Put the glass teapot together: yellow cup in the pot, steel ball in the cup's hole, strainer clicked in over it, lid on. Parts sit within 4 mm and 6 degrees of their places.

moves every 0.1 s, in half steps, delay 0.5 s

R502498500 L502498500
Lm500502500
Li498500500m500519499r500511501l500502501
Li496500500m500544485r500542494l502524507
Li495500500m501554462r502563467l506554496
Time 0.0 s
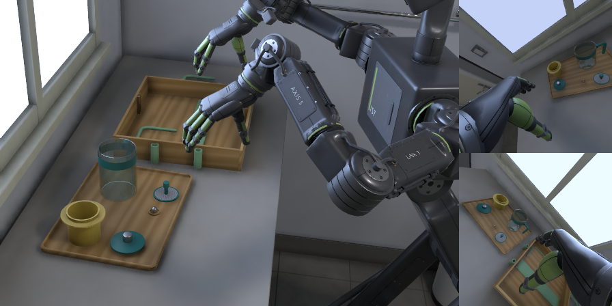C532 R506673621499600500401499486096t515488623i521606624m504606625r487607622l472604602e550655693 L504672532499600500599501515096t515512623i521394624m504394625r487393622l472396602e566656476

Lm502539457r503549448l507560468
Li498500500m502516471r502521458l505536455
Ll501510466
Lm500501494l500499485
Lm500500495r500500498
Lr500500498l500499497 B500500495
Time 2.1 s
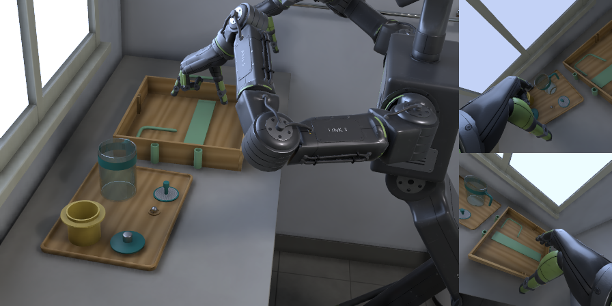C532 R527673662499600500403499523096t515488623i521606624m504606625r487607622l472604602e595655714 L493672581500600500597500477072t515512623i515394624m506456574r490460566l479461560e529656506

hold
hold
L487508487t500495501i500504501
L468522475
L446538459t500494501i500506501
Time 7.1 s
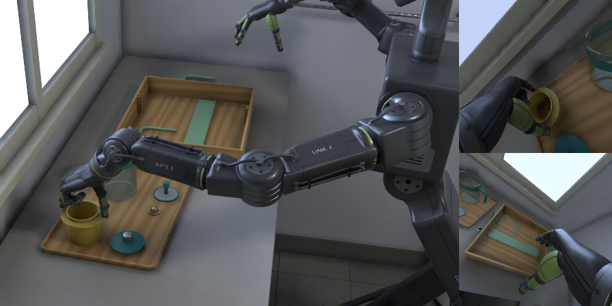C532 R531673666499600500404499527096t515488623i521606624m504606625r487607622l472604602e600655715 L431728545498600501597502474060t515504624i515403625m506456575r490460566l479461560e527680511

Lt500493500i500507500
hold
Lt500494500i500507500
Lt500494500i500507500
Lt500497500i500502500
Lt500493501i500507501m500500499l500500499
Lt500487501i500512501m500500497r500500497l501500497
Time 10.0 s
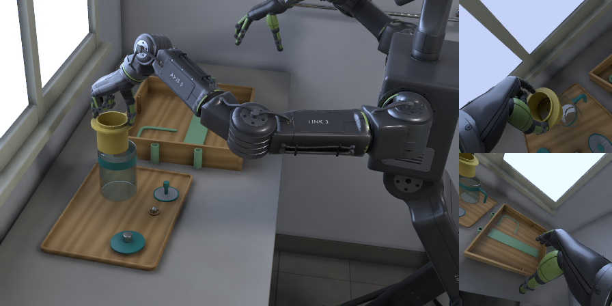C532 R531674667499600500404499527096t515488623i521606624m504606625r487607622l472604602e600654715 L443691586498600500597502474050t515498624i516411625m506455563r490458556l478459551e521662526

hold
hold
L502500496
hold
hold
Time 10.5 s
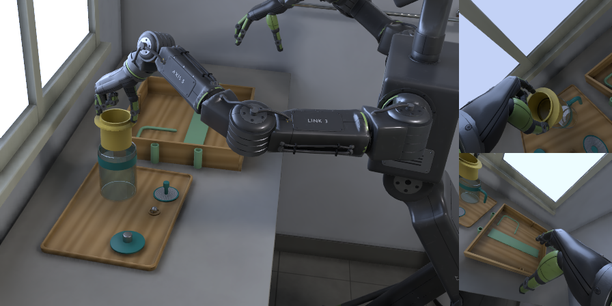C532 R531673666499600500404499527096t515488623i521606624m504606625r487607622l472604602e600655715 L444691588498600501597502474050t515498624i516411625m506455563r490457556l478459551e521662528

hold
L504514502
L505534506
L503558506500500498500
L502568504
L502564500
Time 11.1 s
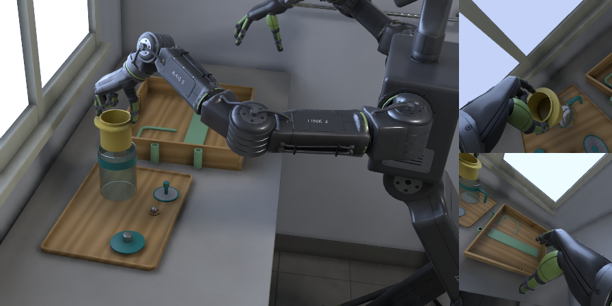C532 R531673666499600500404499527096t515488623i521606624m504606625r487607622l472604602e600655715 L444691588498600501597502474050t515498624i516411625m506455563r490457556l478459551e521662528

L502550498
L504530498t502482500i500515500
L504514500
hold
hold
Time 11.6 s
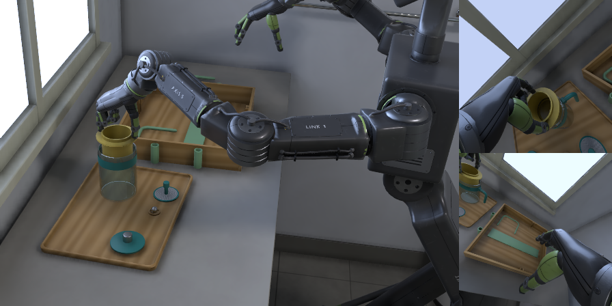C532 R531673666499600500404499527096t515488623i521606624m504606625r487607622l472604602e600655715 L444702589499600501597501474050t515498624i516411625m506455563r490457556l478459551e521668528

hold
L502500498t500493500i500508500
Lt499500500i500501500
Lt500502500i500498500
Lt500504500i500496500
Lt500506500i500494500m500501503r500501502l500501501
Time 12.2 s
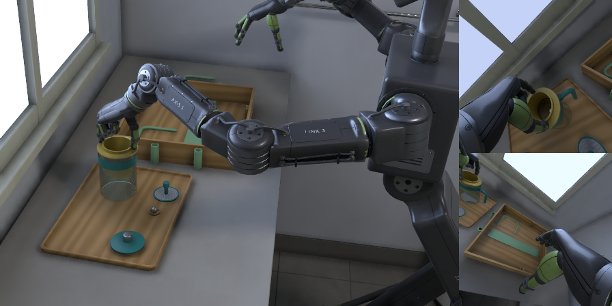C532 R531673666499600500404499527096t515488623i521606624m504606625r487607622l472604602e600655715 L444710589499600501597501474047t516495625i515412625m506455563r490457556l478459551e522672527

Lm500501507r500502506l501503503
Lt499503500m500502507r500501505l501502505
Lm500500506r500501503
Lm500500504r500500502
Lm500500503r500500502l500499503
L502492500i501500500m500500502r500500502l500500504
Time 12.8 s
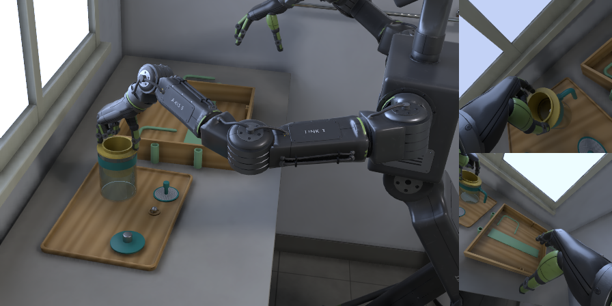C532 R531673666499600500404499527096t515488623i521606624m504606625r487607622l472604602e600655715 L444711589499600501597501474053t516499625i514408625m506455563r490457556l478459551e522672527

L502486500r500500502l500500502
L502474500t500499500r500500502l501500501
L504462498r500500502
L504464498e498476502
Le498486504
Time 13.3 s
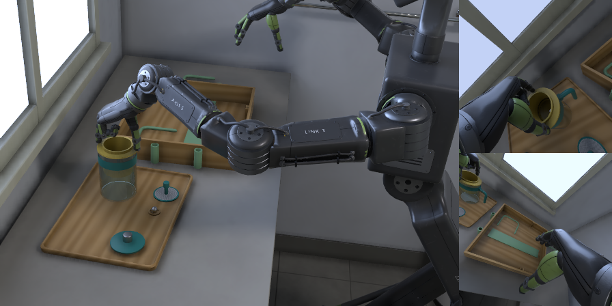C532 R531673666499600500404499527096t515488623i521606624m504606625r487607622l472604602e600655715 L444711589499600501597501474058t515503625i514405625m506457573r490459562l478461557e522672527

L502494498
hold
hold
L517496486t500489500i500512500
L536492473
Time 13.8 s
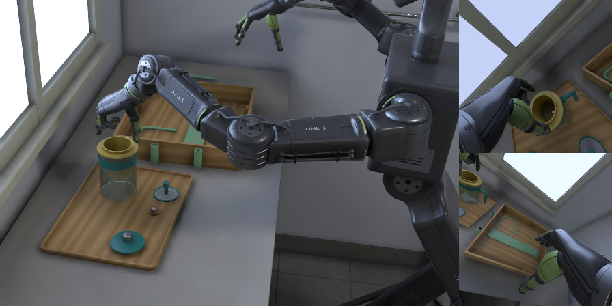C532 R531673666499600500404499527096t515488623i521606624m504606625r487607622l472604602e600655715 L444704589499600501597501474057t515502625i515405625m506457574r490459565l479461559e521669527

L554490455t500490500i500511500
L567490446t500491500i500512500
L573498441t500491500i500512500
L573512445t500491500i500512500e531508419
L560540454t500491500i500505500
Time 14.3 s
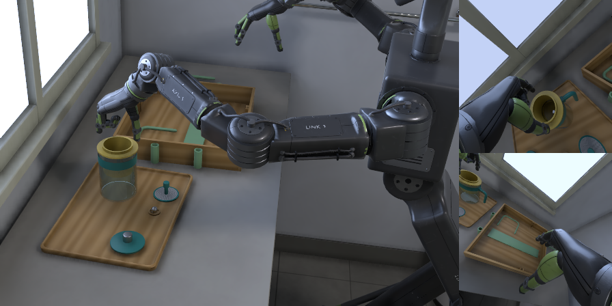C532 R531674667499600500404499527096t515488623i521606624m504606625r487607622l472604602e600654715 L445704589499600501597501474052t515500625i515408626m506457574r490459565l479461559e522669526

L543566468t500490500i500505500
L526584482t500500499
L511590491t500496498i500510498m500500499r500500499
L506584497t500497499i500502499m500500501r500500501
L502572498t501491499i501505499m500500499r500500499l500500499
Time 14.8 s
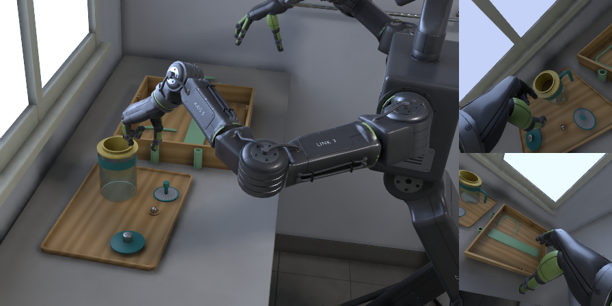C532 R531673666499600500404499527096t515488623i521606624m504606625r487607622l472604602e600655715 L462703575498600501597502474026t515483625i515428626m506457574r490459565l479461559e528671504

L502552500t501488498i501508498m500500497r500500497l500500497
L504534500t501488497i501510497
L504516500t499504501i499497501m500500502r500500502l500500502
L502502500500500502500t499507503i498491503m500500502r500500502l500500502e498498502
Lm500500502r500500502e498494500
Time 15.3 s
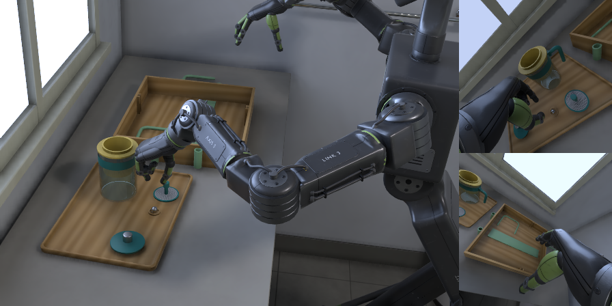C532 R531673666499600500404499527096t515488623i521606624m504606625r487607622l472604602e600655715 L468723571499600501597501474015t515476624i516437625m506457574r490459565l479461559e533680497

Lm500500501r500500501l500500501
Li500499500
hold
hold
L502516498
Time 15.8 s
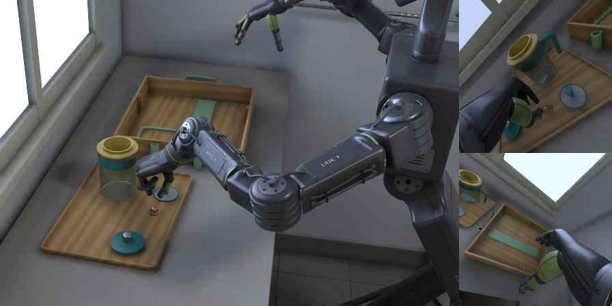C532 R531673666499600500404499527096t515488623i521606624m504606625r487607622l472604602e600655715 L469734571499600501597501474004t516467623i516440624m506457573r490460564l479461558e534684498

L502534500
L502544500
L502544500
L502534500
L504518500
L502504498
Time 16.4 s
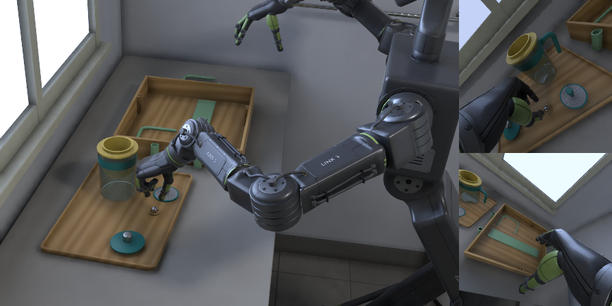C532 R531673666499600500404499527096t515488623i521606624m504606625r487607622l472604602e600655715 L469736570498600501597502474011t515472625i515435625m506457574r490460566l478461560e534684498

L502500498
hold
hold
Lt500493500i500505500
hold
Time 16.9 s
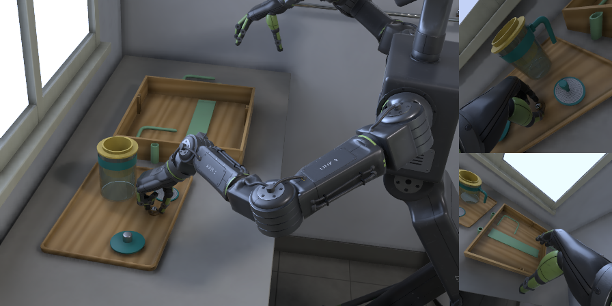C532 R531673666499600500404499527096t515488623i521606624m504606625r487607622l472604602e600655715 L469745571498600501597502474011t515472625i515435625m506457574r490460566l478461560e535688499

Lt500499500i501506500
Lt500501499i501506500
Lt500494499i500504499
Lt501489497i501508497m500500498r500500498l501500498
Lt501485496i502511495m500500497r500500497
Lt501487496m500500497r500500497l501500497
L502496500t501488497i502512496m500500497r500500497
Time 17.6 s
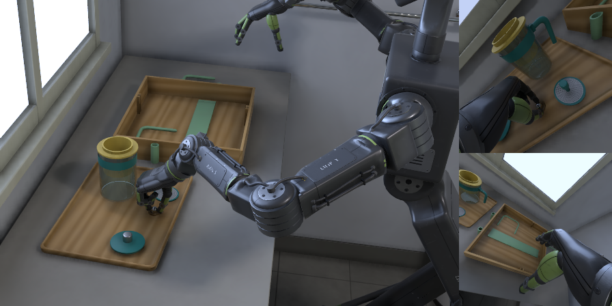C532 R531673666499600500404499527096t515488623i521606624m504606625r487607622l472604602e600655715 L469745571498600501597502474005t515468625i515439626m506457574r490460566l478461560e535688499

L502486500t501489497m500500497r500500497l501500498
L502464500m500500497r500500497l500500498
L502438500
L500420502i502513496m500500497r500500497l500500498e490462497
L498410504
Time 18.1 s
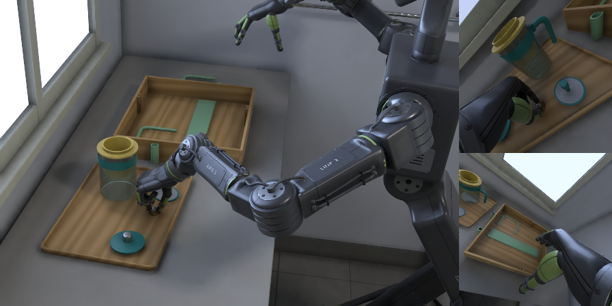C532 R531673666499600500404499527096t515488623i521606624m504606625r487607622l472604602e600655715 L468745571498600501597502474003t515466624i516439626m506456572r490460564l479461558e535688499

L495402507i502512496m500500497r500499498l500499498
L489402509
L480406518m500500497r499499499l500499498
L468414527
L453432536m500499498r500499499l500499499
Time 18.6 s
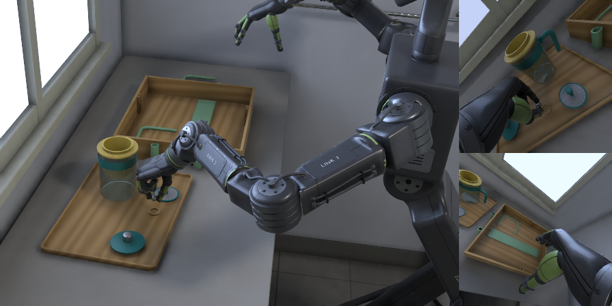C532 R531673666499600500404499527096t515488623i521606624m504606625r487607622l472604602e600655715 L468734571498600501597502474002t515465624i516440625m507456568r490460559l479461554e534683498

L438458548498500500500
L434482552
L438494550r499499499e477480582
L449498541e484484572
L464498527
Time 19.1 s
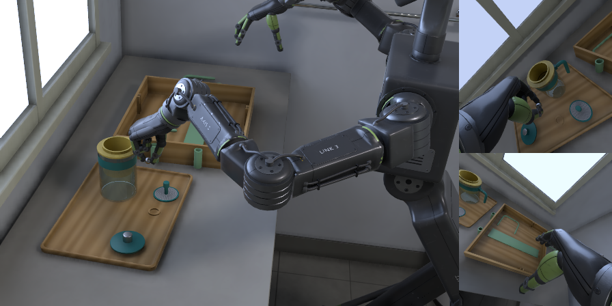C532 R531673666499600500404499527096t515488623i521606624m504606625r487607622l472604602e600655715 L463709575498600501597502474003t515465625i516440625m507456563r490459557l478459551e529674503

L479498514
hold
hold
hold
L502516498
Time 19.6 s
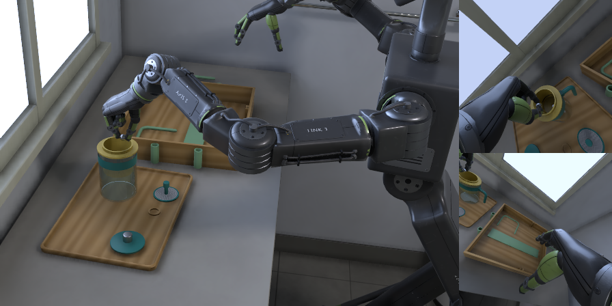C532 R531674667499600500404499527096t515488623i521606624m504606625r487607622l472604602e600655715 L448704586499600500597501474003t515465625i516440625m507455562r490458556l478459551e522668524

L504530498
L504540498
L502538498
L504528498
L504514498
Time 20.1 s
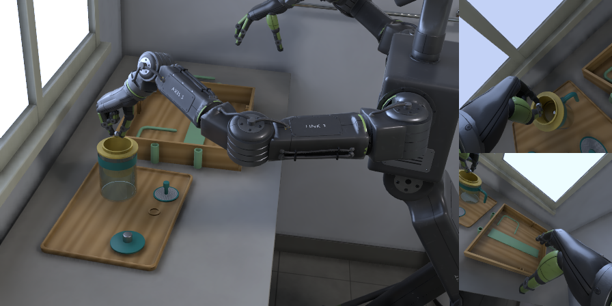C532 R531673666499600500404499527096t515488623i521606624m504606625r487607622l472604602e600655715 L444703589498600500597501474003t515465625i516440625m507455562r489457556l478458551e521668528

L502506498
hold
hold
hold
hold
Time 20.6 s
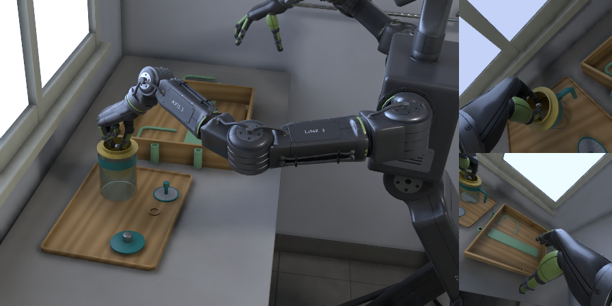C532 R531674666499600500404499527096t515488623i521606624m504606625r487607622l472604602e600655715 L444713589498600500597501474003t515465625i516440625m507455562r489457556l478458551e522673527

hold
L504494500
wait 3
Lt501494498i501506498
Lt500501500i500501500
L502498498t500502500i500498500
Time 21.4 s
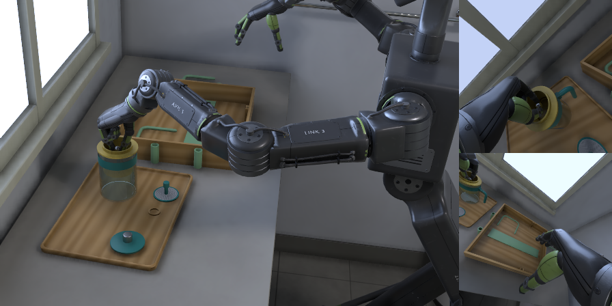C532 R531673666499600500404499527096t515488623i521606624m504606625r487607622l472604602e600655715 L444714589498600500597502474003t515465625i516440625m507455562r489457556l478458551e522673527

Lt500504500i500496500
hold
Li499498500m500501503r500501502l500501502
Li499500500m500501506r500501504l500501503
Lr501503505l501503504
Lr500501506l501501505
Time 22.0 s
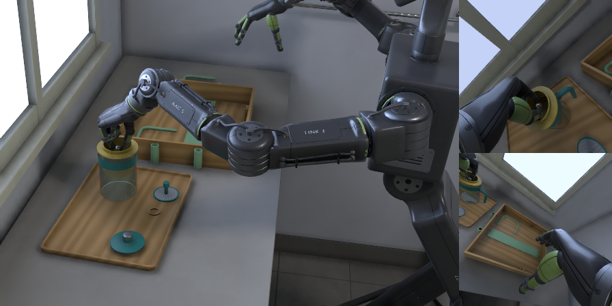C532 R531673666499600500404499527096t515488623i521606624m504606625r487607622l472604602e600655715 L444713589498600500597502474006t515468625i516439626m507455562r489457556l478458551e522673527

Lm500500502
Lm500500502r500499503l500499503
Lm500500502r500500502l500500502
L502486498m500500502r500500502
L502466498m499500502
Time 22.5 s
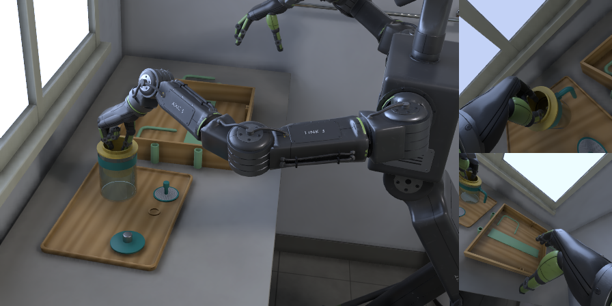C532 R531673666499600500404499527096t515488623i521606624m504606625r487607622l472604602e600655715 L444713589498600500597502474009t515470625i515436626m507456567r490459560l478460554e522673527

L522456498m499500502l501500501
L560462499m500500502
L588478498m500500502e509494445
L602496497502500498500m500500502e513504443
L598522497
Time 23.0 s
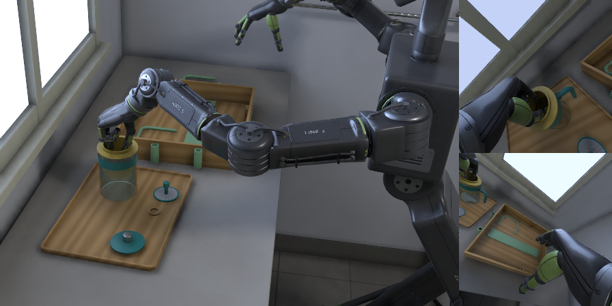C532 R531673666499600500404499527096t515488623i521606624m504606625r487607622l472604602e600655715 L444713589498600500597502474009t515470625i515436626m507456570r490460565l478461559e522673527

L582554499
L560574501
L536580501
L518568498
L510548497
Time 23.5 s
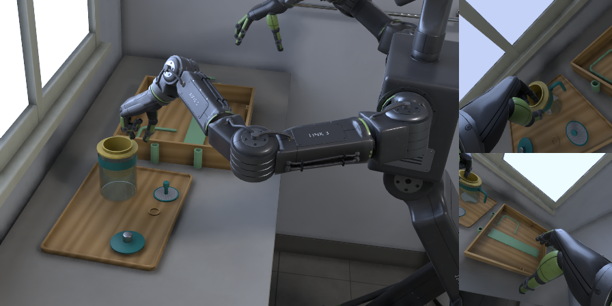C532 R531673666499600500404499527096t515488623i521606624m504606625r487607622l472604602e600655715 L457706589498600500597502474009t515470625i515436626m506457573r490459566l479461560e524671517

L506528497
hold
hold
hold
hold
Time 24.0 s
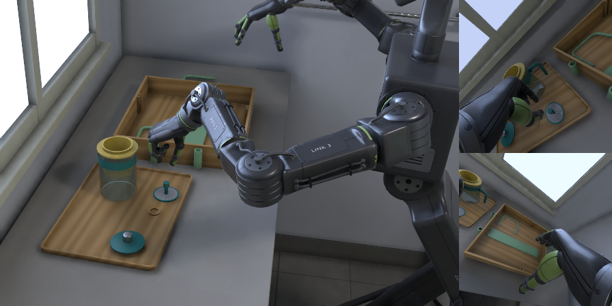C532 R531674666499600500404499527096t515488623i521606624m504606625r487607622l472604602e600655715 L474723590499600501597501474009t515470625i515436626m506457574r490459566l479461560e527681511

L500516500t500503500i500497500
L500534500e500508504
L502544500
L502542500
L502532500
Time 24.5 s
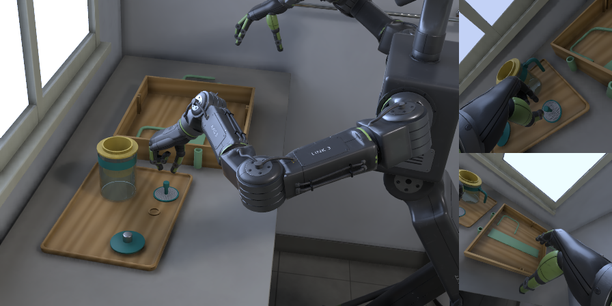C532 R531673666499600500404499527096t515488623i521606624m504606625r487607622l472604602e600655715 L475727589499600501597501474009t515470625i515436626m506457574r490459566l479461560e528683510

L502518498
L502506498
hold
hold
Lt500493500i500506500
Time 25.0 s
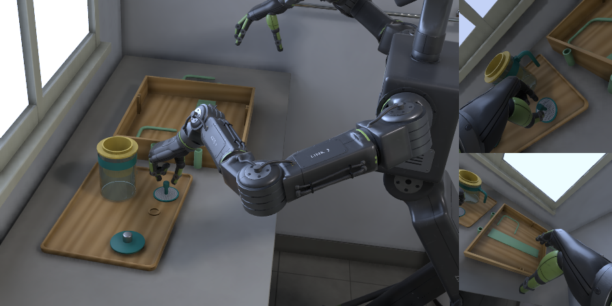C532 R531673666499600500404499527096t515488623i521606624m504606625r487607622l472604602e600655715 L474737590499600501597501474013t515473625i515433626m506457574r490459566l479461560e528686511

hold
Lt500494500i500506500
Lt500495500i500506500
Lt500498499i500503499
Lt501494498i501506498m500500499r500500499l500500499
Lt501490496i502510496m500500497r500500497l500500497
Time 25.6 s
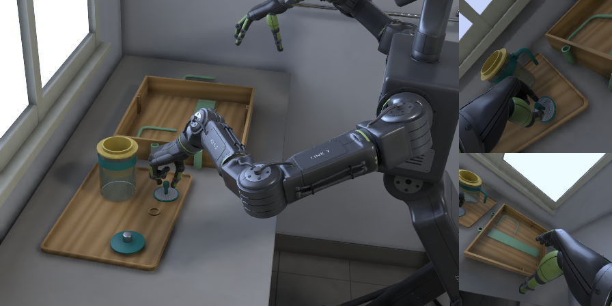C532 R531673666499600500404499527096t515488623i521606624m504606625r487607622l472604602e600655715 L474739590499600501597501474009t515470625i515436626m506457574r490459566l479461560e529687511

Lt501488496i502511496
L502492498m500500497r500500497l501500497
L502482500t501488497m500500497r500500497
L502464500m500500497l501499498
L502440498m500500497r500500497l500500498
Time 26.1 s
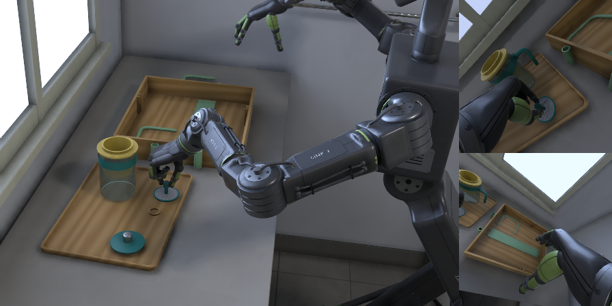C532 R531673666499600500404499527096t515488623i521606624m504606625r487607622l472604602e600655715 L474738590499600501597501474004t515467625i516440626m506457574r490459566l479461560e529687511

L500418498
L498404498m500500497r500499497l500500498
L494398499e487448507
L488398499m500500497r500499498l500499498
L478402500
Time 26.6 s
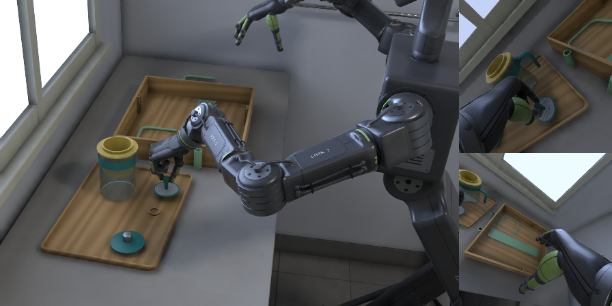C532 R531673666499600500404499527096t515488623i521606624m504606625r487607622l472604602e600655715 L474733590499600501597501474003t515466624i516441625m506456569r490460561l479460555e528686511

L464408499500500498500
L444424499m500499498r500499499l500499499
L421452497
L413476498
L415490497
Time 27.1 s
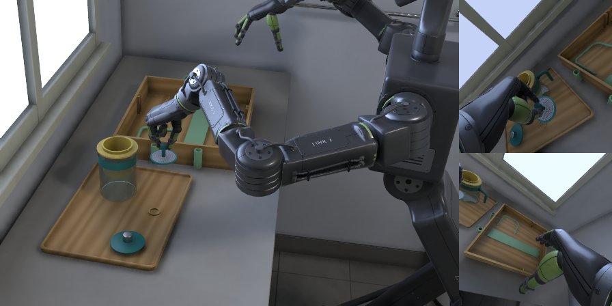C532 R531673666499600500404499527096t515488623i521606624m504606625r487607622l472604602e600655715 L472708590499600501597501474003t515466624i516440625m506456565r490459557l478460552e525674511

L432498498
L453500496
L474498496
hold
L500498498
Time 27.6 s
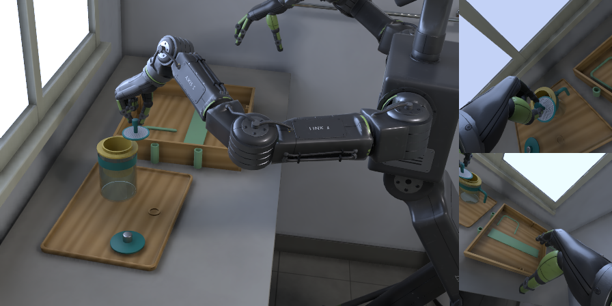C532 R531674666499600500404499527096t515488623i521606624m504606625r487607622l472604602e600655715 L453694590500600501597500474003t515466624i516440625m507455562r490458556l478458551e522666522

hold
hold
hold
L506508503487500507500
L511520507475500512500e497496516
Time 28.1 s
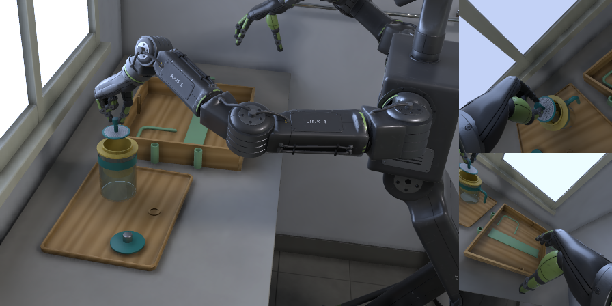C532 R531673666499600500404499527096t515488623i521606624m504606625r487607622l472604602e600655715 L444694589500600501597500474003t515466624i516440625m507455562r490458556l478458551e521664530

L509524511473500510500
L505522508477500508500
L504520504486500503500
L504516500
L504514500
L504512502500500500500
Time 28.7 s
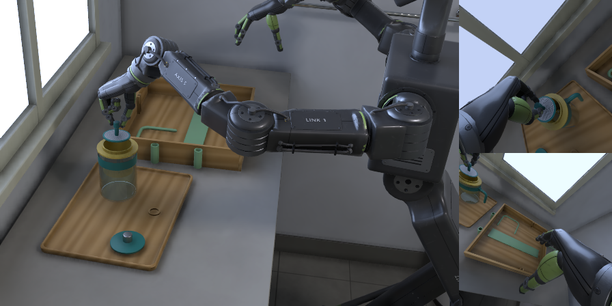C532 R531673666499600500404499527096t515488623i521606624m504606625r487607622l472604602e600655715 L445697590494599489596503474003t515466624i516440625m507455562r490458556l478458551e521664531

L502512502
L502510500502500500500
L501512492512500497500
L499514486522500496500
L498518482526500494500
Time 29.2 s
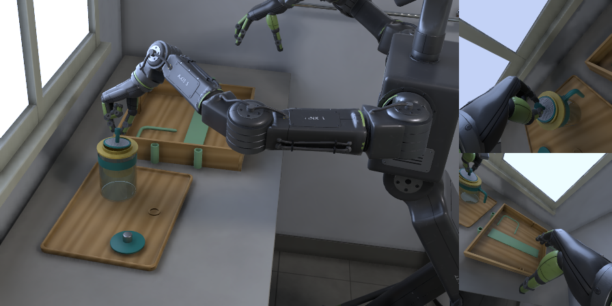C532 R531673666499600500404499527096t515488623i521606624m504606625r487607622l472604602e600655715 L445702591492598480596502474003t515466624i516440625m507455562r490458556l478458551e521665534

L498520482526500494500
L499528488518500496500
L502532496
L504526500
L502518500
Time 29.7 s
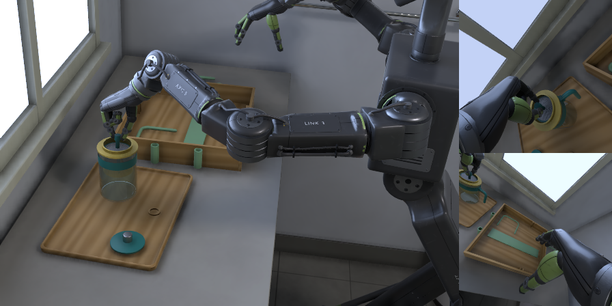C532 R531674667499600500404499527096t515488623i521606624m504606625r487607622l472604602e600655715 L445706591495599490597503474003t515466624i516440625m507455562r490458556l478458551e521668531

hold
Lt502489496r499499499
hold
hold
Lt501494499i501506499
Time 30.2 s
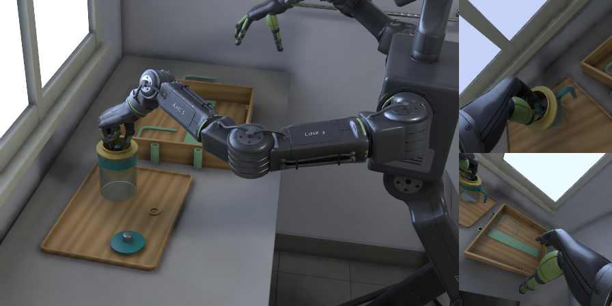C532 R531673666499600500404499527096t515488623i521606624m504606625r487607622l472604602e600655715 L444714589497600501597503474003t515466624i516440625m507455562r490458556l478458551e522674526

L504500498t500500501i500499500
Lt500502500i500498500r501500500
Lt500503500i500497500
hold
Lt500502500
hold
Lt500502500
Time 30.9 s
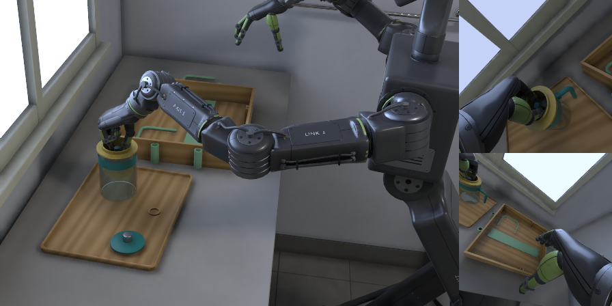C532 R531673666499600500404499527096t515488623i521606624m504606625r487607622l472604602e600655715 L444714589497600501597503474004t515466625i516439626m507455562r490457556l478458551e522674526

hold
hold
L502498498t500502500i499500499
hold
L502488498500500498500
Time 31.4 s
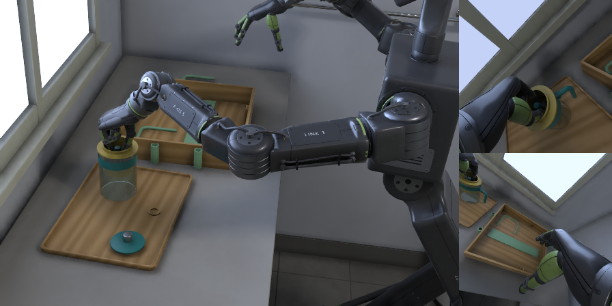C532 R531674666499600500404499527096t515488623i521606624m504606625r487607622l472604602e600655715 L444715589497600500597503474008t515468624i516436626m507455562r491457556l478458551e522675526

L502474498t500503500
L500470500502500498500m500500501r499501501l500500501
L502482500t500501500m500501505r499502504l500501504
Lt500499500m500503506r500501503l500501503
L502498498m500501507r500501506l501502505
Lm500500504l501500503
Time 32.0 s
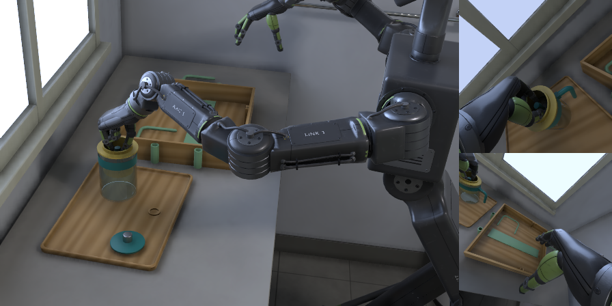C532 R531673666499600500404499527096t515488623i521606624m504606625r487607622l472604602e600655715 L444714589498600500597502474008t515469624i515437625m507455562r491457556l478458551e522674527

Lt500496500i500503500m500499506r500501506l501501505
hold
Lt500496500i500503500
Lt500497500i500503500
Lt500497500i500503500
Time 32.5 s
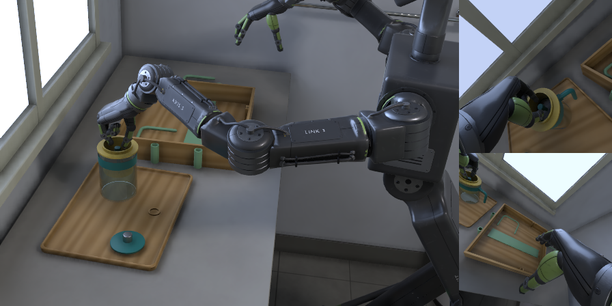C532 R531673666499600500404499527096t515488623i521606624m504606625r487607622l472604602e600655715 L444710589499600501597501474009t515471624i515436625m507458567r490459559l478460554e522673527

Lt500497500i500503500
Lt500497500i501504500
Lt500497500
Lt500497500i501504500
Lt500502500i500504500
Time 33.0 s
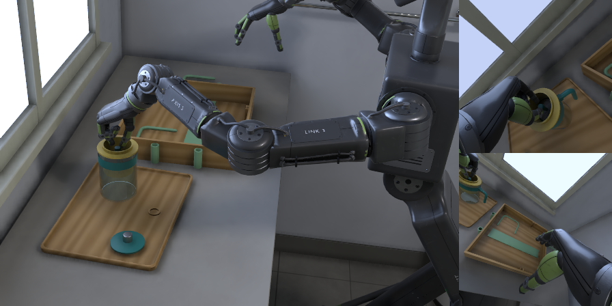C532 R531673666499600500404499527096t515488623i521606624m504606625r487607622l472604602e600655715 L444711589499600501597501474003t515466624i516440625m507457574r490460566l479461560e522673527

Li500504500
Lt500499500i500502500
Lt500494499i500503499m500500499r500500499l500500499
L502502498500500498500t501488497i502508497m500500497r500500497l500500497
L502504498t501485495i502512495l501500497e499494506
